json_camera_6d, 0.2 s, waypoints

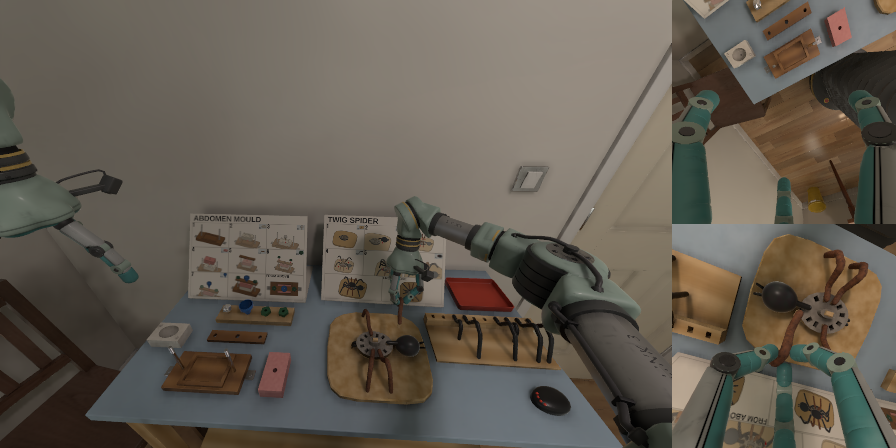R 178 205 623, -5 96 27, -97 -11 21, 15, tips 0 -16 147, 13 8 146, -12 8 146. L -395 76 338, 0 87 50, 100 1 -1, 142, tips 0 82 147, 71 -41 147, -71 -41 147. Base. Camera 630, 0 -87 -50
{"right": {"position": [0.178, 0.205, 0.623], "rotation": [-0.230, 0.251, -0.940, -0.972, -0.107, 0.209], "gripper": 0.015, "thumb": [0.000, -0.016, 0.147], "index": [0.013, 0.008, 0.146], "middle": [-0.012, 0.008, 0.146]}, "left": {"position": [-0.395, 0.076, 0.338], "rotation": [0.010, -0.496, 0.868, 1.000, 0.006, -0.008], "gripper": 0.142, "thumb": [0.000, 0.082, 0.147], "index": [0.071, -0.041, 0.147], "middle": [-0.071, -0.041, 0.147]}, "base": [0.000, 0.000, 0.000]}

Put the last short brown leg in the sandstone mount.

{"right": {"position": [0.128, 0.237, 0.652], "rotation": [-0.261, 0.223, -0.939, -0.963, -0.125, 0.238], "gripper": 0.000, "thumb": [0.000, -0.012, 0.145], "index": [0.012, 0.005, 0.145], "middle": [-0.012, 0.006, 0.145]}, "left": {"position": [-0.395, 0.076, 0.338], "rotation": [0.010, -0.497, 0.868, 1.000, 0.007, -0.008], "gripper": 0.142, "thumb": [0.000, 0.082, 0.147], "index": [0.071, -0.041, 0.147], "middle": [-0.071, -0.041, 0.147]}, "base": [0.001, 0.001, 0.000]}
